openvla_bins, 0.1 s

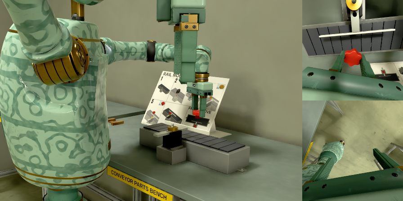R 52 -49 569, -2 98 18, 2 18 -98, 110. L 180 47 1329, -1 98 17, -42 -16 89, 40. Base. Camera 442, 2 -98 -18

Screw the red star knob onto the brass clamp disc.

128 128 128 128 128 128 255 119 127 118 128 92 121 70 128 128 128
